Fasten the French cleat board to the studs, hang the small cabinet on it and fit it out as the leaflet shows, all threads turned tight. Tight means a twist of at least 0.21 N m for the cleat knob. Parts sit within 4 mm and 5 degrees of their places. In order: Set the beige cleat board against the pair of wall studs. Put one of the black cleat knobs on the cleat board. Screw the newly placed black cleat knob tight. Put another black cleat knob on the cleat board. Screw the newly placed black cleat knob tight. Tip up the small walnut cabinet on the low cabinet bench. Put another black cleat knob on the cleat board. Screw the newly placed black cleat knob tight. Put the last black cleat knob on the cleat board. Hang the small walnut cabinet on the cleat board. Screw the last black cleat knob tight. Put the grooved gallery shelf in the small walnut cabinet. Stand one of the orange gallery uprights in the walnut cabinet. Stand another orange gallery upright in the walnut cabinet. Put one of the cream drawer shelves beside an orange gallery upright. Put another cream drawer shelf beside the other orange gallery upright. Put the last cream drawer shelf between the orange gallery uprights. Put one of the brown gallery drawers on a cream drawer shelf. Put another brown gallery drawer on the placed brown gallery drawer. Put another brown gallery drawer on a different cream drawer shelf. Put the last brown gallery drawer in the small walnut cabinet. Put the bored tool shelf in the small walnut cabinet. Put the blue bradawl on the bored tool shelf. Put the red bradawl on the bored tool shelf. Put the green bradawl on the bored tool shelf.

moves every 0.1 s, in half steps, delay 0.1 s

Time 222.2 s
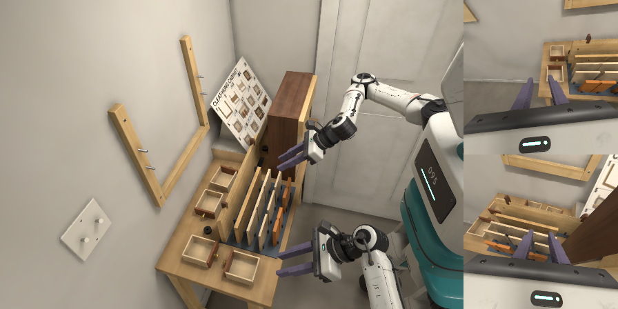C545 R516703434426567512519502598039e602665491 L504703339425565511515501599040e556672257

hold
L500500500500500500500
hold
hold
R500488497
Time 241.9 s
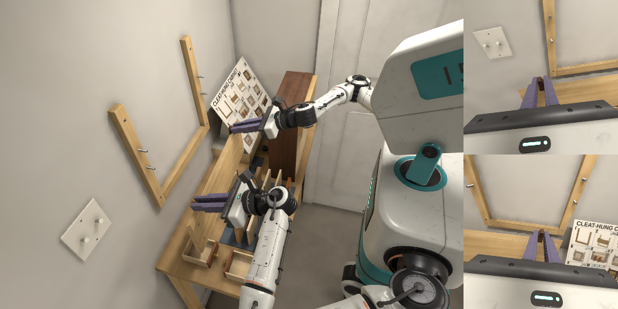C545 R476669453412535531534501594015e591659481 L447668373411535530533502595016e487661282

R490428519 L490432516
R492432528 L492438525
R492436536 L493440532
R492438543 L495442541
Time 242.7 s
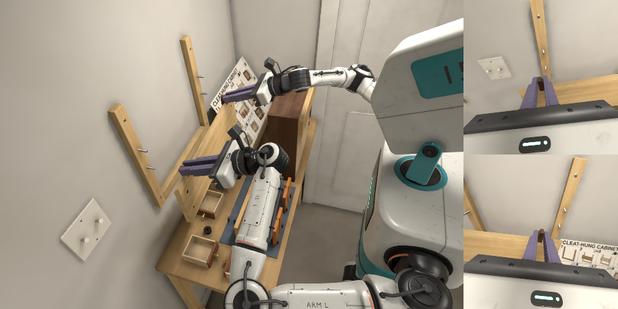C545 R472643466412535531534501594015e591649481 L443643385411535529532502595016e485647298

R494442548 L494446545e508466543
R485444544 L488448542e510466539
R477448541 L480452538
R466456534 L468460533
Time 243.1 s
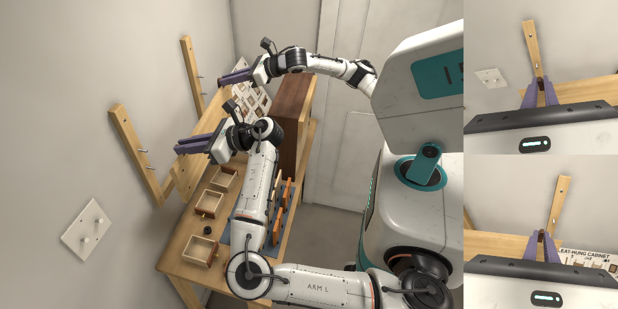C545 R470633475412535531534501594015e590645481 L441632395411535529532502595016e487640308

R457466529 L455468528
R450474525 L449476523
R450482522 L449484520
R457488518 L458490515
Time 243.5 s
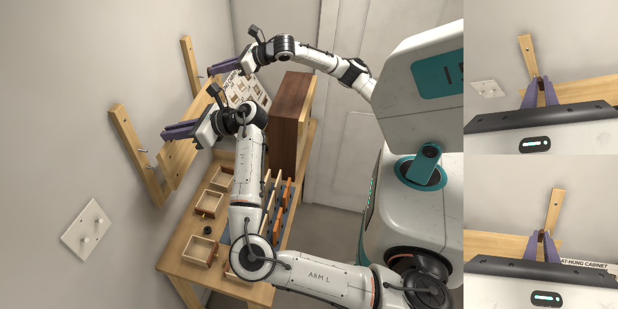C545 R461626482412535531534501594015e582642478 L432626401411535530532502595016e489636314

R468492515 L468494512
R479494510 L480496507
R490494506 L490496503
R495494504
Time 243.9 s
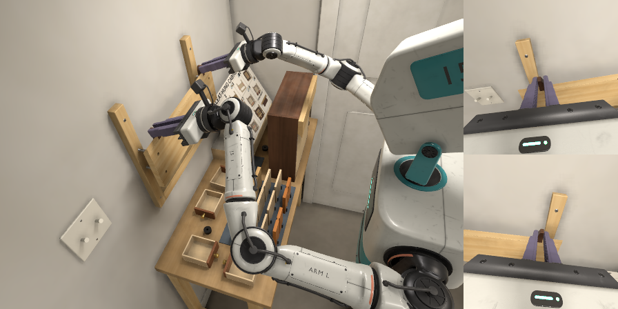C545 R453625484412535531534501594015e576641475 L424625404411534530532502595016e489636317

L500496500
hold
hold
hold
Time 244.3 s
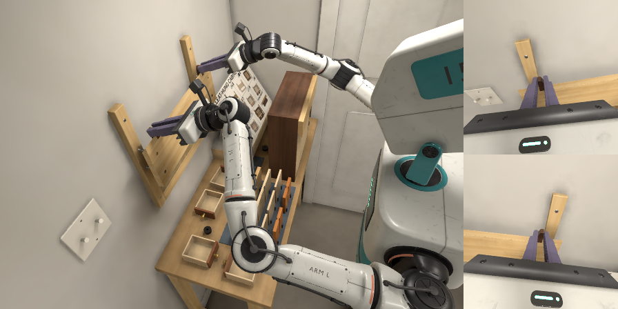C545 R453625485412535532534501594015e576641474 L424625404411535530533502594016e490636318

R503494503503502503500 L498496501
R504492502504504505500 L497494503498504504500
R507492502504504505500 L495494504500506506500
R507490502504504505500 L495494504500506506500
R501492502 L493494504
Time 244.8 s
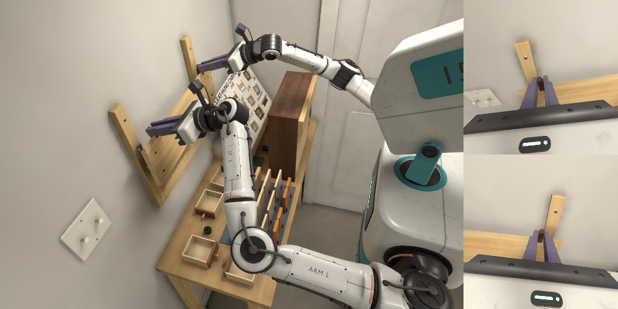C545 R453625485412533534536500593015e576641475 L423624405411533532534502594016e489636317

R495496504 L490496503498504504500
R491496505 L490496503
R491496505 L491498502
R490496506 L491496502
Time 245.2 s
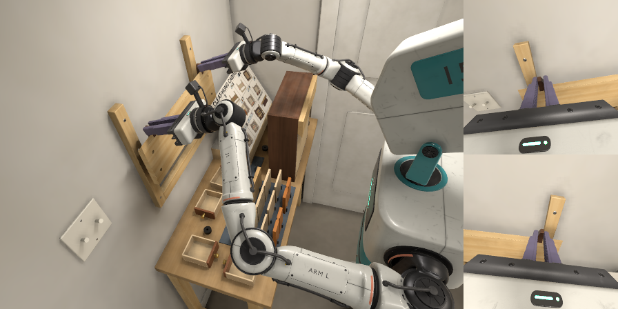C545 R453624485412533534537500593015e575641474 L421624406411532533536501593016e489637317

R490498506503502503500 L493498504495502504500e502490499
hold
hold
L500496500
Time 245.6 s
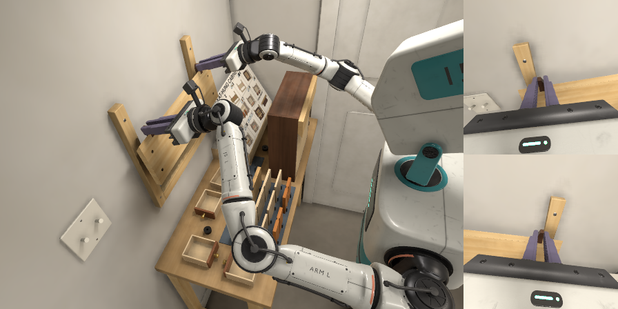C545 R452624486412532535537500593015e574641474 L420624406411532533536501593016e490636318

hold
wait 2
R491500505e499494498 L494498502
R485500507 L488498505
R478500511 L482498507
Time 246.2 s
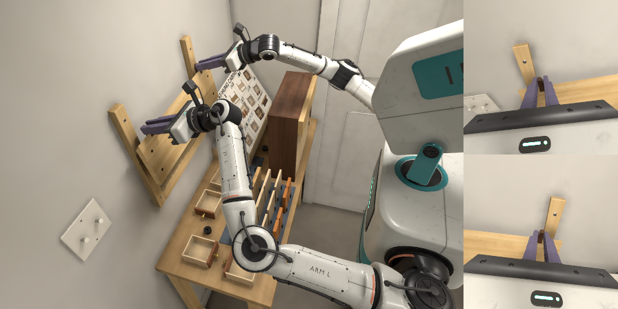C545 R451624486412532535537500593015e574640474 L419624407412532534536501593016e490636318

R474502512 L480500507
R478502511 L481498506
R487502506 L487498503
R488502505
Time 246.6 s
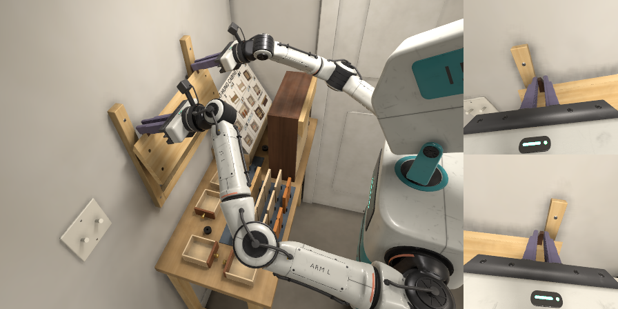C545 R447623487412532535537500593015e571639472 L416624408411532533536502593016e490636320

L490498503
hold
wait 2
R497500503501500504500 L496498501500500506500
R503500500502500506500 L503498500502500509500
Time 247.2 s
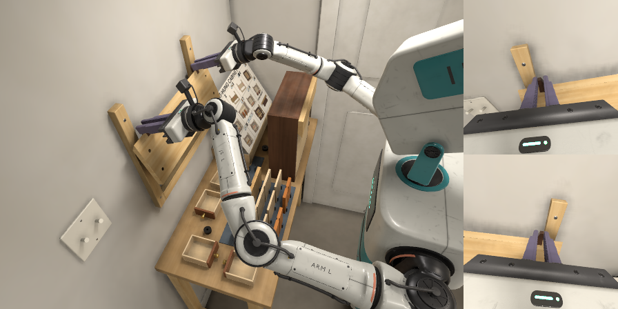C545 R447623487412532535537500593015e571639472 L416624408411533533536502593016e491635320

R504500499503500510500 L504498499502500511500
R506500498503500510500 L504498499502500511500
R506500498505500512500 L506498498502500511500
R507500496505500512500 L507498496500500513500
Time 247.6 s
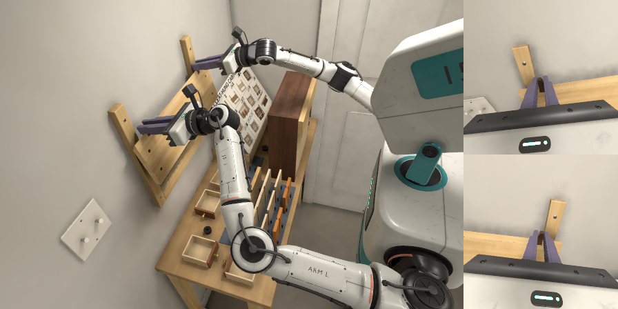C545 R448624487410526536537500593015e574642474 L416624408409526533535501594016e489638318

R507500496505500512500 L507498496502502514500
R507500496505500512500 L507498496502502511500
R507500496505500512500 L507498496502502511500
R507500496503500510500 L507498496501500510500
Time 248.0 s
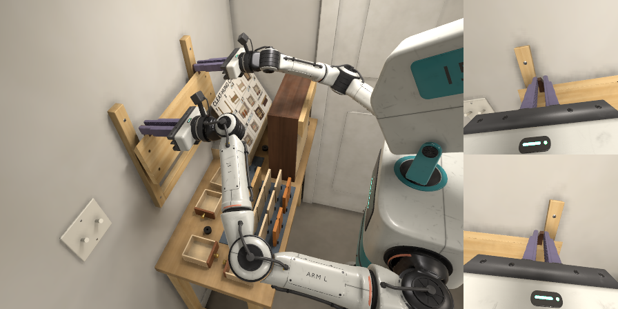C545 R449624486408515537537501593015e577646476 L418624407407515534535501594016e488641315

R506500498504500507500 L509498498501500510500
R506500498504500507500 L509498498501502510500
R506500498504500507500 L506498498499502508500
R506500498502500506500 L504498499498502507500
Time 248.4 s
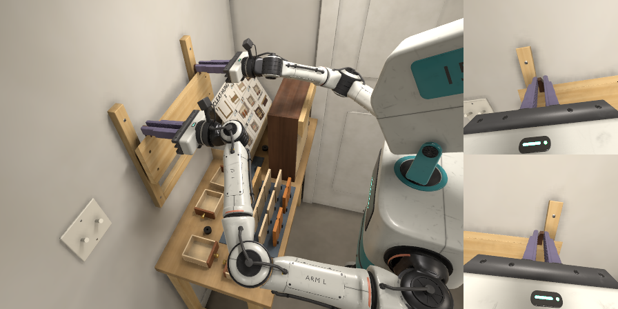C545 R451624486407508537537501593015e579650477 L419624407406508534534501594016e487644313

hold
hold
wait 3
R500498500 L500500500
R496498501 L496500501497500503500
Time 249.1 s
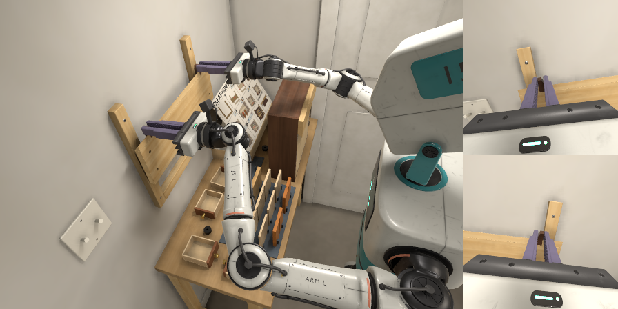C545 R451624486407506537537501593015e580651477 L419624407406506534535501594016e487645312

R491498502 L493500504
R488498505 L490500503
R488496505 L488500505
R488496505 L488498505
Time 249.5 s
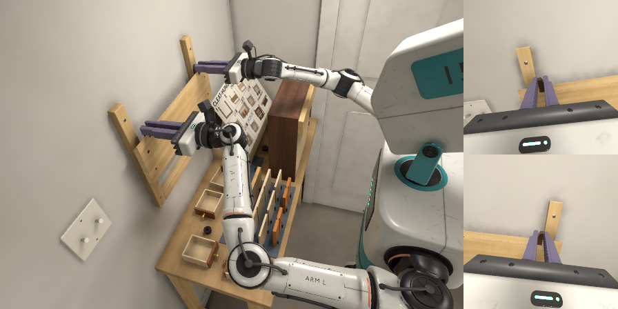C545 R450624486407506537537501593015e579651477 L418624407406506534535501594016e487645313

R489496502 L487498503
R490496503 L490498503
R491496502 L494498502
Re499494498 L497498503
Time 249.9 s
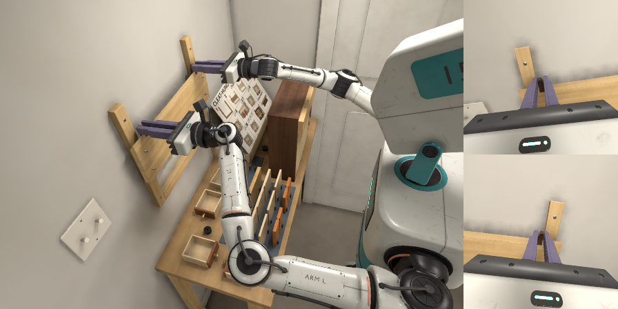C545 R447624487407506537537501593015e577651476 L415624408406506535535501594016e487645314

R498496501 L498498501
hold
hold
hold
hold
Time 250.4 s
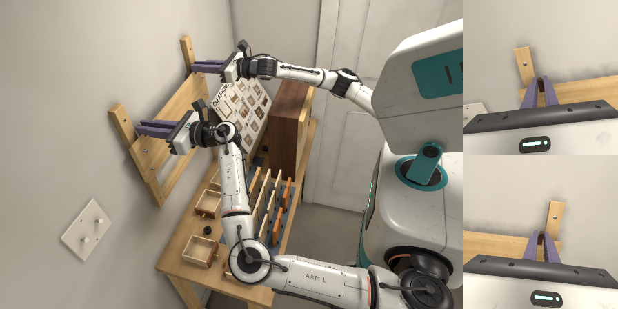C545 R446624488407506537537501593015e576650476 L415624408406506534534501594016e488645315

R500498500501500502525 L500500500498502501525
hold
hold
hold
hold
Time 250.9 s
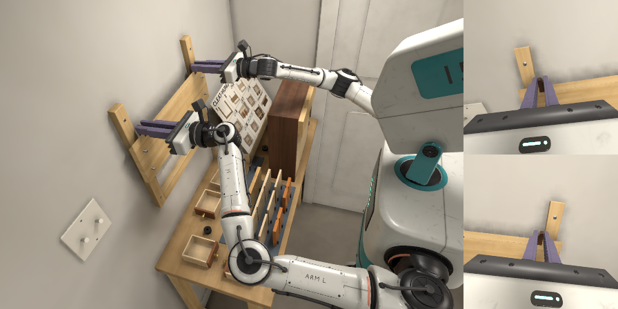C545 R446624488407506537537501593018e577650476 L415624408406506535535501594017e487645315

hold
R502502499 L502500499
R507500496 L510500497
R520500493 L520498493
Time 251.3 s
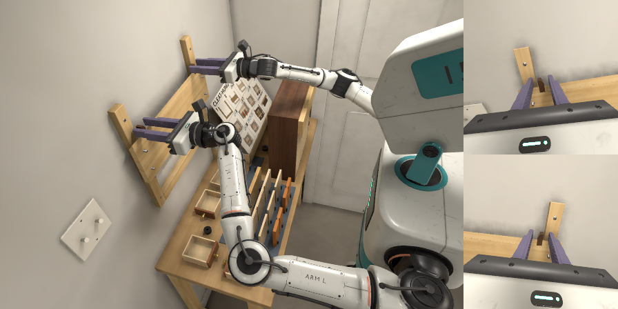C545 R446624487407506537537500593040e577650476 L415624408407506535535502594041e487645314

R532500491 L531498490e497494484
R546498489 L545498488
R561496488 L561498488
R574498491 L574502491
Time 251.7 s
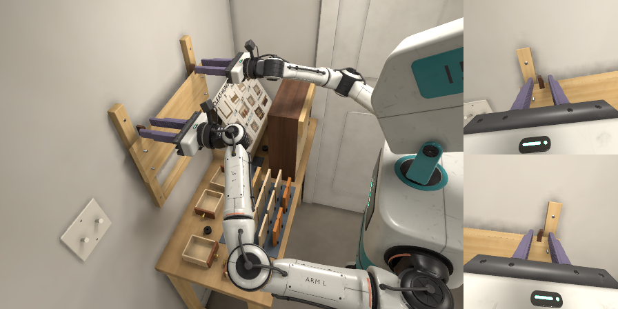C545 R451624486407506537537500593040e582651478 L420624407407505535535502594041e487644311

R584500496 L584502496e501496502
R591500498e588496519 L592502500e505488515
R595500503 L596500502
R589500503 L591500501
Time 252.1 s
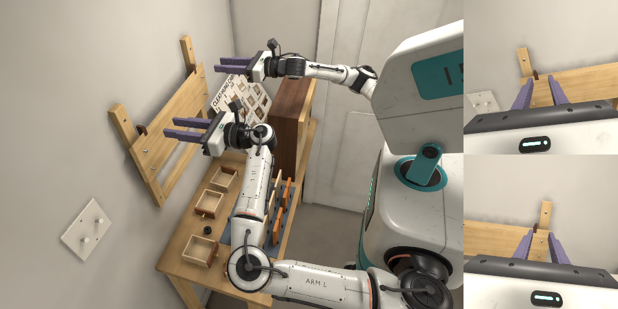C545 R471623484407505537537500593040e597651482 L439624405407505535536502593041e487644311

R579502500 L579498503
R562502502 L561496503
R541500502 L544496502
R521500500 L524498500
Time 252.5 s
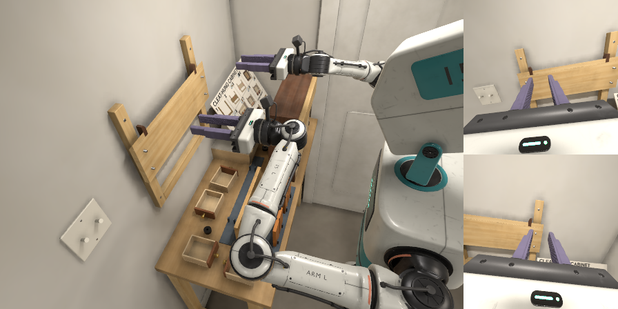C545 R488623485407505537537500593040e615651484 L456624405407505535536502593041e488643317

R507500499 L508500501
L500502500
hold
hold
hold
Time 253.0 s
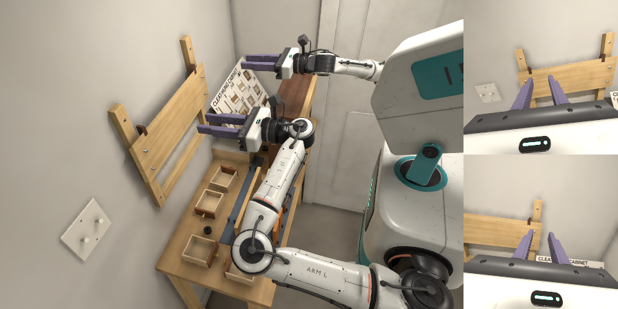C545 R491623485407506537537500593040e618650483 L460623406407505535535502594041e489642319

B504500497
B517500487
B533499474
R495506507 L493504507 B545499465
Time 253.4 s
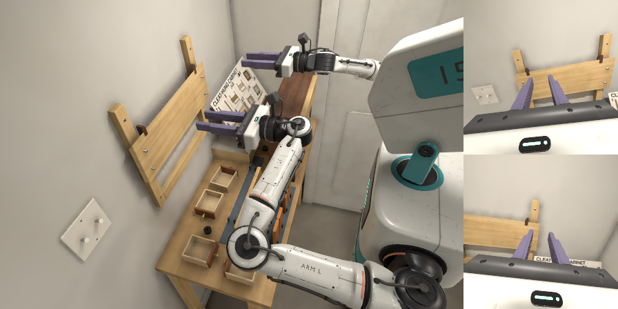C545 R491622488408505539540500592040e617650484 L458623410407505538538502593041e486642321

B548498463
L501500501 B543499467
B530499476
R503496497
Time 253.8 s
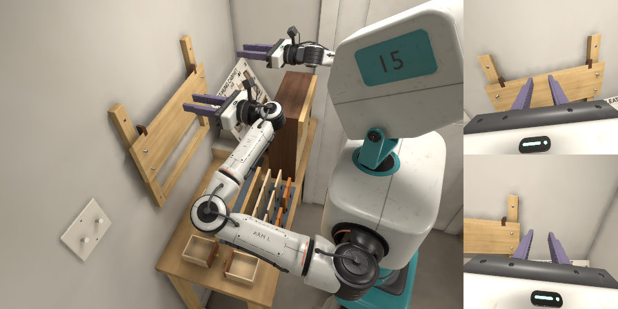C545 R489624509413506549549501587040e615650490 L447624434412506547547502588041e467642342

R502496494 L504496496
R505494494
hold
hold
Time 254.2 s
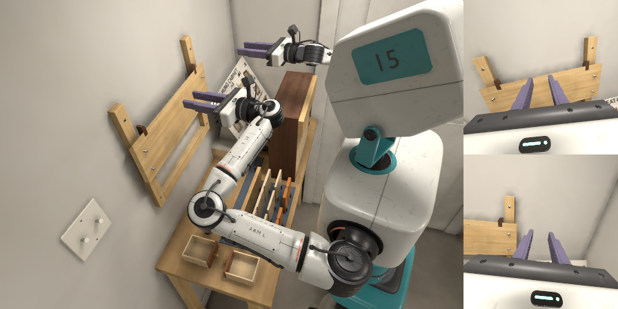C545 R489623509413505549549500587040e615650491 L448623435412505548548502588041e464642346

hold
hold
hold
hold
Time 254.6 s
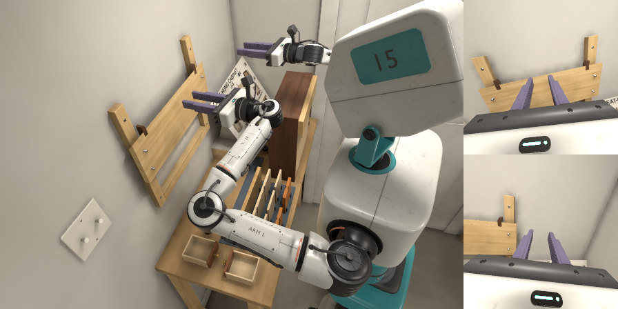C545 R489623510413506549550500587040e615650491 L447623436412505548548502588041e464642346

L499512499500500494510
L498528493498500490500
L496552486499498483500
L492572482498498475500
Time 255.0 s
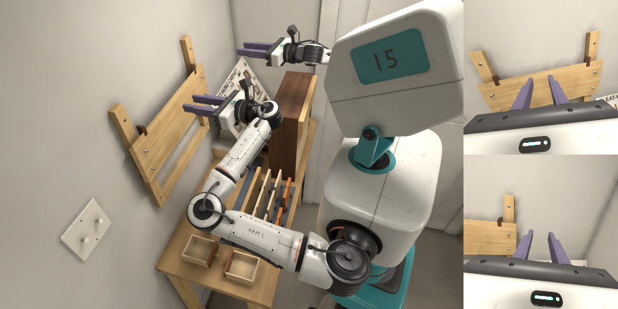C545 R489623510413506549549500587040e615650491 L447628435413510547548500588047e464644345

L492590479497498468500e490542484
L493602475496496462500e492542482
L494608473495494461500
L493608472495494461500
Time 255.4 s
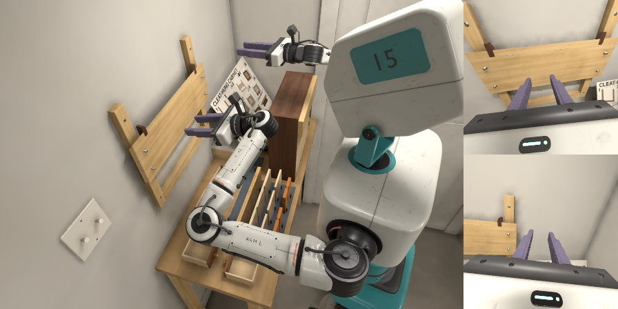C545 R489623510413506549549500587040e615650491 L445648430417533545545490589051e462653342

L493608472495494461500
L493608472495492461500
L494606473493490462500e502546480
L495606472492490464500e503542479
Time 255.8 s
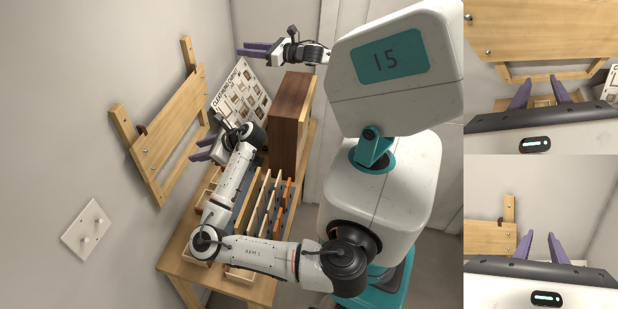C545 R489623510413506549549500587040e615650491 L444672424428558539536482592051e462665338

L497606470492490464500e504544477
L497606470492490461500e507546477
L495604472491488462500e509542481
L497604470491488465500e510540482
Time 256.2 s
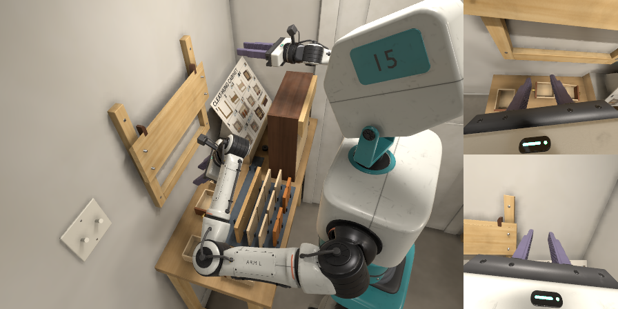C545 R489623510413506549549500587040e614650491 L442695417445578530523479595051e463675333

L498604472491486465500e512538484
L497602470489486464500
L497600470488486465500
L498602469488486465500
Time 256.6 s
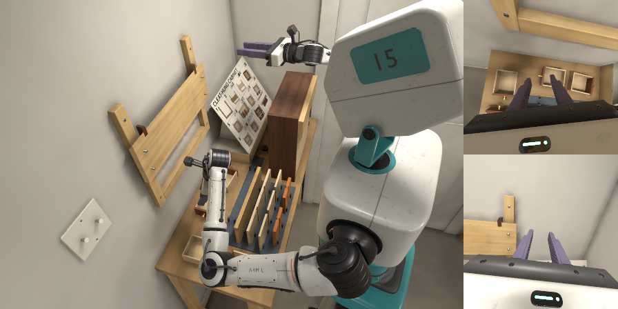C545 R489623510413506549550500587040e615650491 L442715412463591520509482598051e465683329

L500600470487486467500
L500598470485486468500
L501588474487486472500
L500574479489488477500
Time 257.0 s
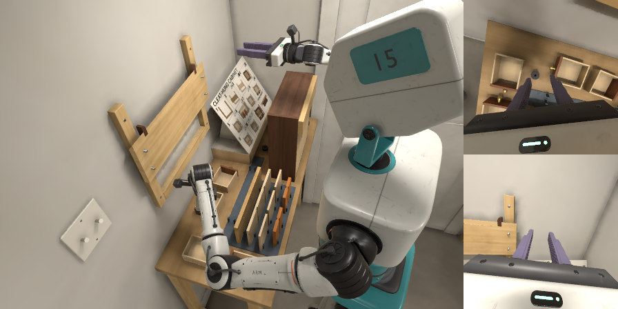C545 R489623510413506549550500587040e615650491 L442739405488599506493493600051e468689330

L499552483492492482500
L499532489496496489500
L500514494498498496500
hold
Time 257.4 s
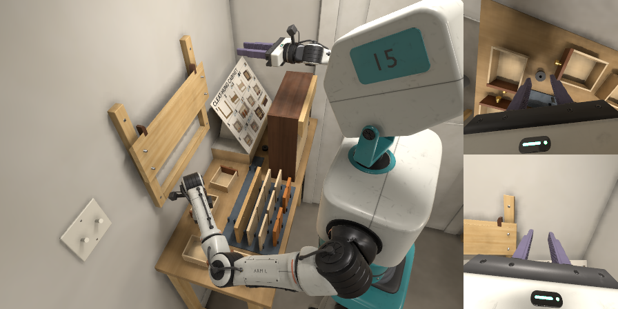C545 R489623510413506549550500587040e615650491 L442749402500600501488499599051e470691332

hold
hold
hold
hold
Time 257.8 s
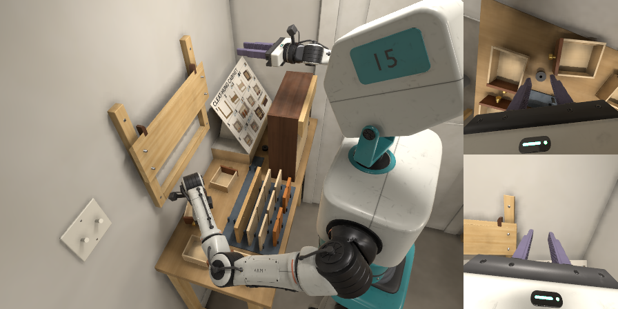C545 R489623510413506549549500587040e615650491 L442749401500600500487500599051e470691332

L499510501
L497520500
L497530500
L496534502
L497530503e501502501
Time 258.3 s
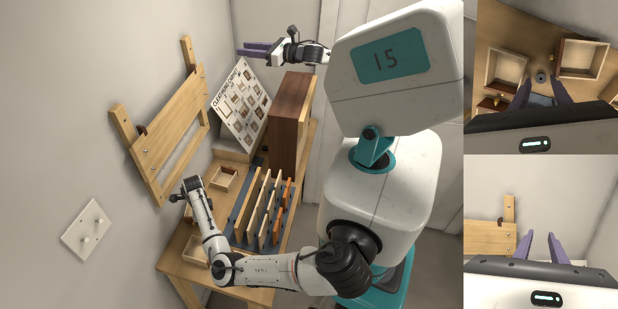C545 R489623510413506549550500587040e615650491 L441752401500600500487500599051e471692333

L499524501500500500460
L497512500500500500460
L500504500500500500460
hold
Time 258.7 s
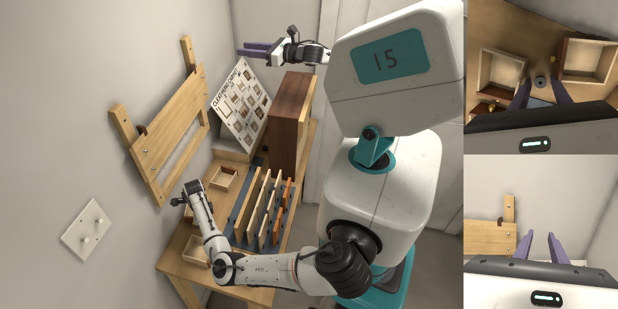C545 R489623510413506549550500587040e615650491 L441758402500600500488500599051e472693333

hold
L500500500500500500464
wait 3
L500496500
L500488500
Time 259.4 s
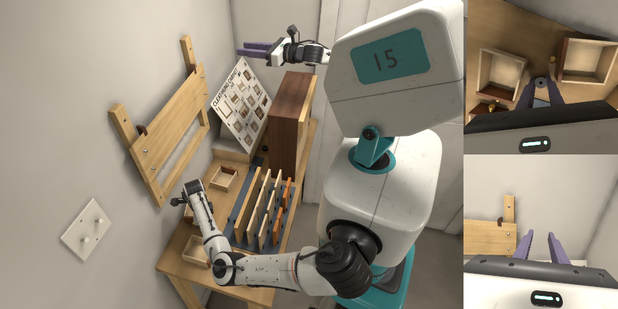C545 R489623510413506549550500587040e615650491 L441758402500600500487500599029e472693333

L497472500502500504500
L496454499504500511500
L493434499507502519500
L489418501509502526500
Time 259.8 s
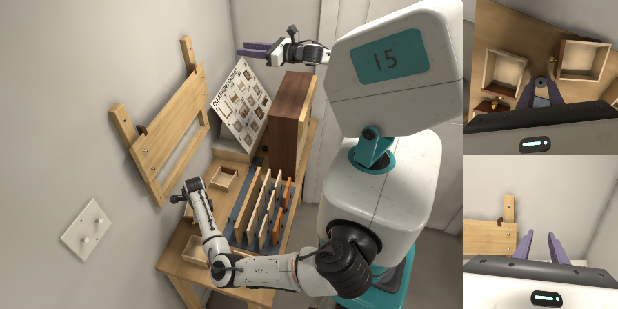C545 R489623510413506549549500587040e615650491 L440752402496600502488498599029e470692331

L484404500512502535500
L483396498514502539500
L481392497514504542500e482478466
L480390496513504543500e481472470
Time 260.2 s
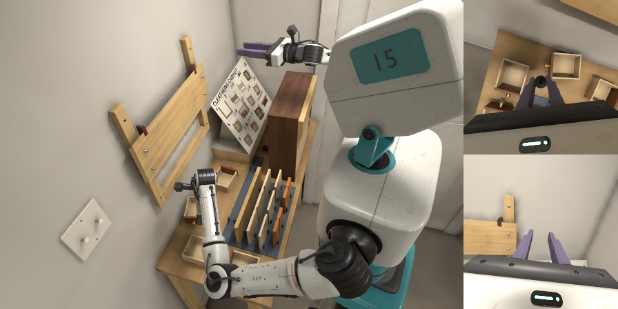C545 R489623510413506549549500587040e615650491 L437732402471595511491486599029e467690323

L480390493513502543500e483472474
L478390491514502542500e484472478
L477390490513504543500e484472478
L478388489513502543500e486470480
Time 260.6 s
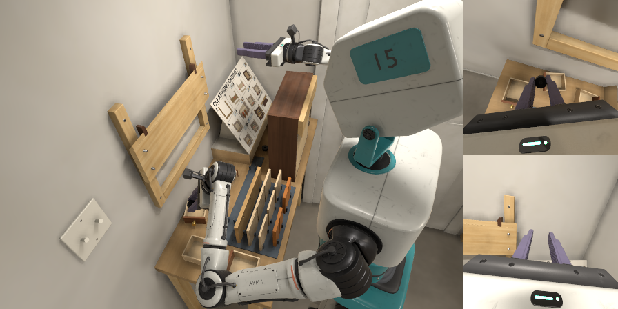C545 R489623510413506549549500587040e615650491 L433708400443579521500474597029e464684317

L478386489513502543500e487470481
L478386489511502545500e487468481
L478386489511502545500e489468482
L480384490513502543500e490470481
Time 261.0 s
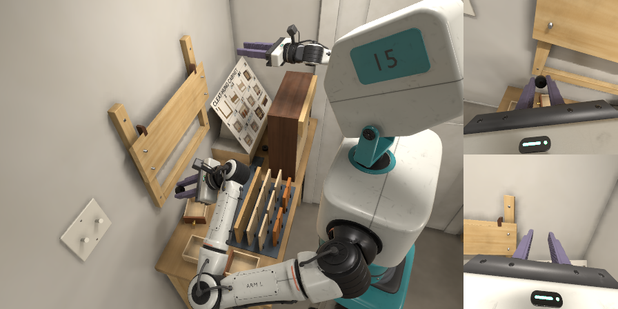C545 R489623510413506549549500587040e615650491 L428683398421554529512467594029e461677313

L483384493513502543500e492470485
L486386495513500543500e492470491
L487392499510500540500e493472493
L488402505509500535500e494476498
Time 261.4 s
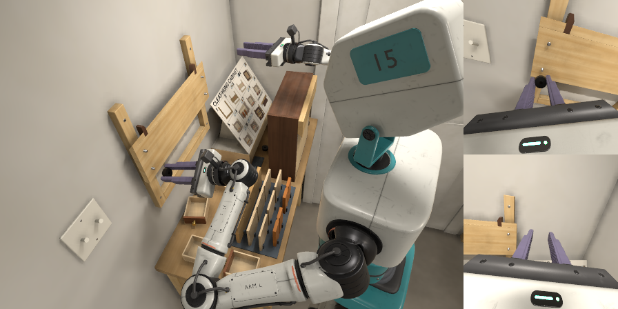C545 R489623510413506549550500587040e615650491 L424658396409523533524465590029e459670309

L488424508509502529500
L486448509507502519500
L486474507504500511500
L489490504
